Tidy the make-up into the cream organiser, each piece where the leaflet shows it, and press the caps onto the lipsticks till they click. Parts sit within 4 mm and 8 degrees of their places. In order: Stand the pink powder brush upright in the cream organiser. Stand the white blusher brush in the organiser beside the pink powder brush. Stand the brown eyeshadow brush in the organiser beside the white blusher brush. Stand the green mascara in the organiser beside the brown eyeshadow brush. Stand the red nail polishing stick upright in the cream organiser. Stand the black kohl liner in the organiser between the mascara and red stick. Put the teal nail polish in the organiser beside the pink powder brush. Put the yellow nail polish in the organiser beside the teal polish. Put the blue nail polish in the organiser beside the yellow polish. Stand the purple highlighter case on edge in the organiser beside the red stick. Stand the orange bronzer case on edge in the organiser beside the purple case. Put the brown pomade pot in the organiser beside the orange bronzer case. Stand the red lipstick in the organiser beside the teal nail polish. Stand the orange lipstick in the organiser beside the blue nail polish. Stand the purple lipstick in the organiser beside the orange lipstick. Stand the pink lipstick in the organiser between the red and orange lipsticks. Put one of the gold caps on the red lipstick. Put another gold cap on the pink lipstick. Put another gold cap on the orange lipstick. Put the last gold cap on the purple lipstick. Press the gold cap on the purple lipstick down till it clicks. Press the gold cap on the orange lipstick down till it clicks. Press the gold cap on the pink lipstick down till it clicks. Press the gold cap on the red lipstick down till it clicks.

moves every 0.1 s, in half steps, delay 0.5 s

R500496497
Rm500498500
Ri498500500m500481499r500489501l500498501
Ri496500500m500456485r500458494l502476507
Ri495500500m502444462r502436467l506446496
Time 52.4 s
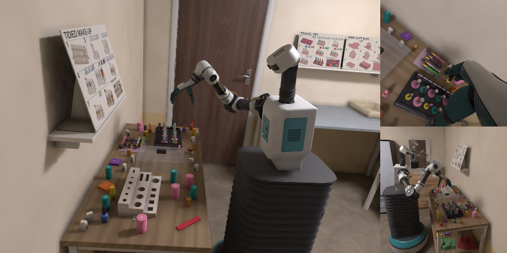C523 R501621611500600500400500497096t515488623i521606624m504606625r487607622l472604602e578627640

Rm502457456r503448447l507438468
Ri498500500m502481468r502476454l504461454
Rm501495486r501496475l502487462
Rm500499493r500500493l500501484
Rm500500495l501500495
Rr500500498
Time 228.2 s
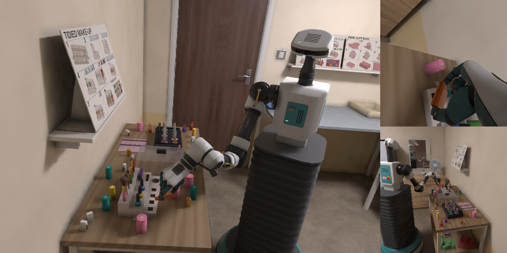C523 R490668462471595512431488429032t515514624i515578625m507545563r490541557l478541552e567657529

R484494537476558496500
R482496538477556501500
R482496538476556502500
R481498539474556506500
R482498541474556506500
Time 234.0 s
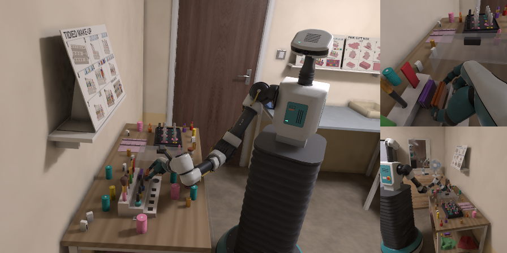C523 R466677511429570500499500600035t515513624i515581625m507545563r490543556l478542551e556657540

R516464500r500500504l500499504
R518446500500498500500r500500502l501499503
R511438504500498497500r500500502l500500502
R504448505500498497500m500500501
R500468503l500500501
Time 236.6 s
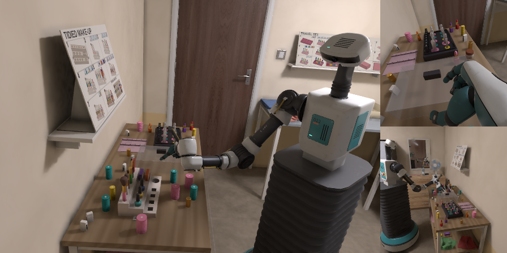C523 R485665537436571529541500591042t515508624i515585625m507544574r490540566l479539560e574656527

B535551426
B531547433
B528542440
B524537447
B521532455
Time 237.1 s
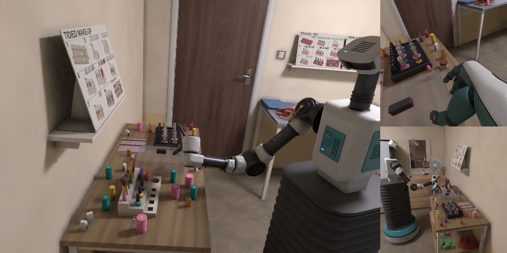C523 R502665549448571547567500575042t515508624i515585625m507544574r490540566l479539560e585656513

B516526464
B512518474
B507511483
hold
hold
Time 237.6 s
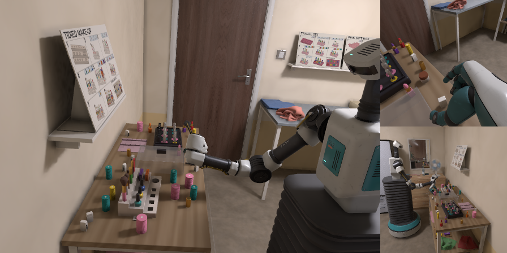C523 R517666555460571557582500558042t515508624i515585625m507544574r490540566l479539560e589656501

hold
R501496510497494497500t500506500i500494500 B500500500
R496494524494488492500
R496492542488480486500
R495492554484476484500t500504500i500496500
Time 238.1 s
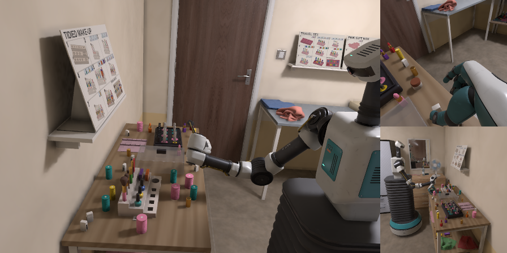C523 R521666556464571560585500552042t515508624i515585625m507544574r490540566l479539560e590656496

R497492562483472483500t500503500
R497494562483472483500t500499500i500499500
R496494564485472482500t501503500i501495500m500500499r500500499l500500499
R495496562485472482500t500502500i500499500m499500500r500499500l501500500
R495504562483472480500t500505500i500495500r500500499l500500499
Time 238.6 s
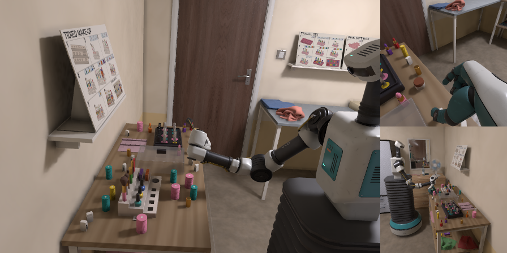C523 R520665564463578550578497562033t515514624i515579625m507544574r490540566l479539560e591654503

R495514562482472481500t500501500i500502500r500500501l501500500
R496526561483472483500
R496534558484474484500i500502500
R497534547488478486500
R496526535492484491500
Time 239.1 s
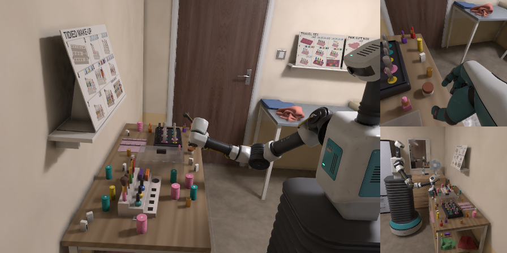C523 R519666578466589531562496578028t515517624i515575625m506544574r490540566l479539559e592648514

R499514517496492495500
hold
R503496497
hold
hold
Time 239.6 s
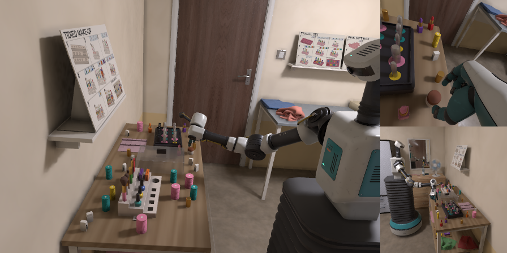C523 R517675592476596511543500590028t515517624i515577625m506544574r490540566l479539559e588639522

R500518497
R500538497
R500544497500498500500
R502530499
R503514497
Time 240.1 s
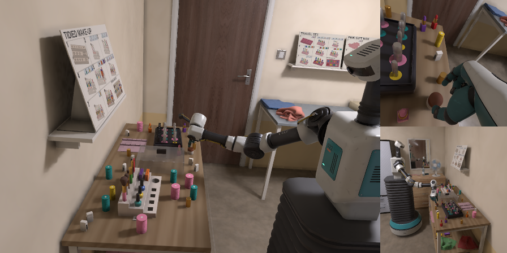C523 R517676593476597511542500591028t515517624i515577625m506544574r490540566l479539559e587639522

hold
R503496497
hold
hold
hold
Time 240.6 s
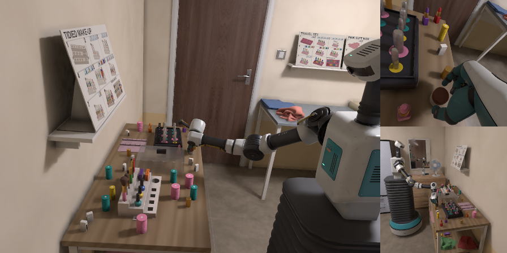C523 R517684593476597510541500591028t515517624i515577625m506544574r490540566l479539559e586640520

hold
R503494497
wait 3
Rt500505500i500495500
hold
Ri500495500
Rt500503500i500495500
Rt500503500i500495500
Ri500495500
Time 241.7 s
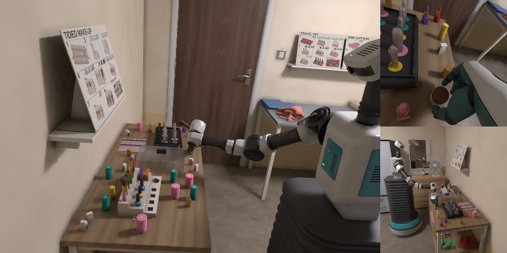C523 R517685593476597510541500591028t515517624i515577625m506544574r490540566l479539559e587640520

Rt500503500i499500500
Ri500496499r500500499
Rt501507499i501492498m501500498r500500497l500500498
Rt501510498i502487497m501500497l500500497
R503480497i501489498r500500497
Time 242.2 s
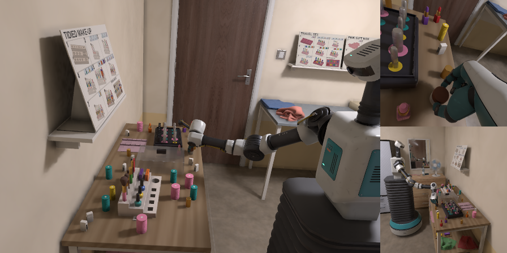C523 R517685593476597511541500591019t515523624i516570626m506544574r490540566l479539559e587640520

R503456497t501511497i501489497m500500497r500500497l501500497
R502424496m500500497r500500497
R499398493m500500497r500500497l501501498
R487400472500494500500t500511498m500500497r500500497l500500498
R470426439500484500500
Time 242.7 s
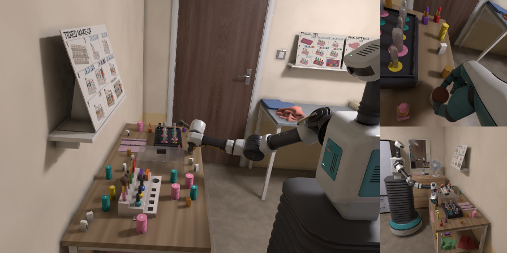C523 R517685593476597510541500591017t515524624i516568625m507544572r490540564l479539557e587640520

R454458408500478500500m500500497r500501497l500500498
R447476396500474500500
R444484393500474500500t501512498m500500497
R446488392500474500500
R446492392500474500500m500501498r499501499l500501499
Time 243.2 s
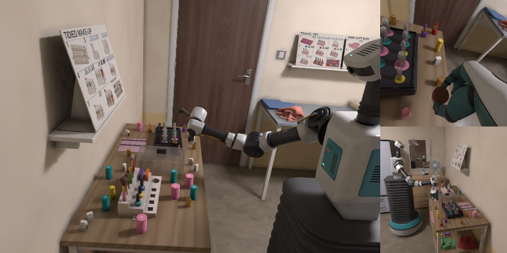C523 R514664587476596510537500593017t515524624i515568625m507544567r491540559l479539554e586638522

R445494394500474500500
R447496396498474501500
R445496394498472501500
R445500394500472500500i501489498r500502499l500501499
R445502394500474500500
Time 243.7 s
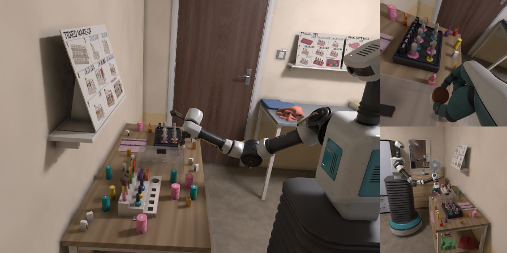C523 R502661564474597505518500598017t515524624i515568625m507544564r491541557l479540552e582643511

R445508394500474500500
R445512394498474501500
R452528405498476501500
R460546421498480501500
R475562445500486500500
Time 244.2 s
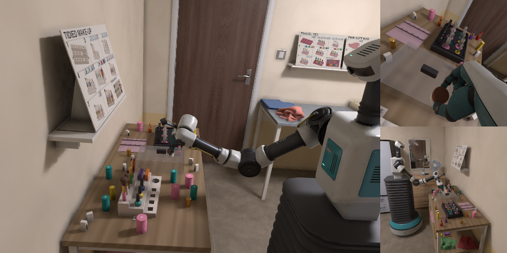C523 R488661537474597499494500600017t515524624i515568625m507545563r490542556l478541551e575645494

R490566472
R499550493
R503524500
hold
hold
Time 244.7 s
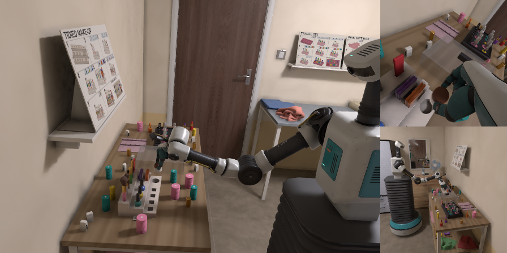C523 R476669514475597493475500597017t515524624i515568625m507545563r490543556l478542550e571645478

hold
R502498499500500503500
R500500500498500504500
R501504502498500504500
R502506499
R503508497
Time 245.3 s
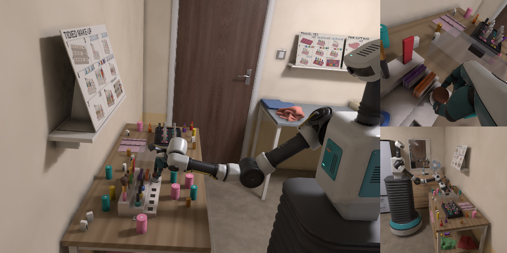C523 R475678512475597493473500596017t515524624i515568625m507545563r490543556l478542550e572646476

R500508497
R502508499
R502508499
R503508497t500511497
R502506499
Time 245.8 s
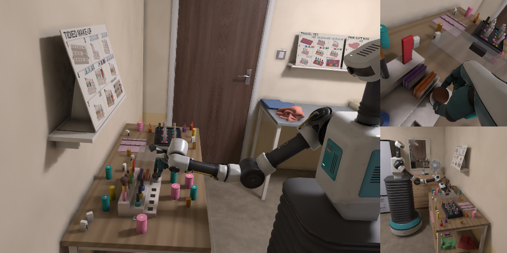C523 R475679512473596492473501596017t515524624i515568625m507545563r490543556l478542550e573647477

R502502499
hold
hold
hold
hold
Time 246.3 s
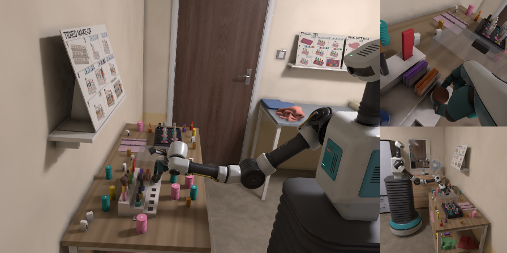C523 R475683512473596492473501596017t515524624i515568625m507545563r490543556l478542550e573648477

R502498499
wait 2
Rt500508498i501492498
Rt500502500i500498500
Rt500499500i500501500
Rt500497500i500504500
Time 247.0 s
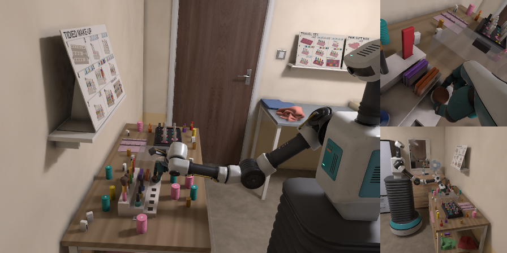C523 R474683512473596492473501596017t514524624i515568625m507545563r490543556l478542550e573648477

Rt500495500i500507500m500500501
Rt500494500i500507500m500499505r500499502l500499501
Rt500497500i500504500m500500506r500498506l500498505
Rt501500500m500500506r500498504l500498504
R502490499t501501500m499500506r500498507l501499506
R502472499
R503448500501502502500m500499504r500499505l501500504
R509426511501514504500m500500502r500500502
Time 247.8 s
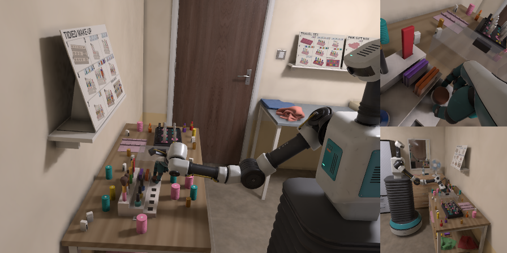C523 R474684512473596492473501596027t514518624i515575626m507544566r490543557l478541551e573648477

R514416520501524507500i500499500m500500501
R516418528502532509500l500500501
R516434528502532509500
R515452524502526506500
R511470517501520504500
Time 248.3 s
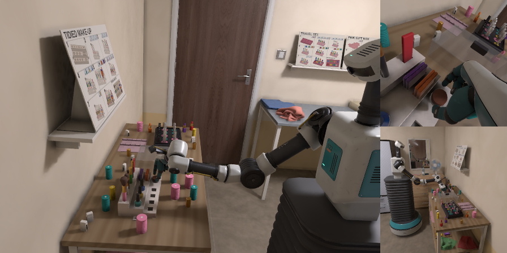C523 R475677513472596492474500597026t515518624i515576626m506544573r490540565l479539558e572647477

R506484508
R504492502501504502500
hold
hold
hold
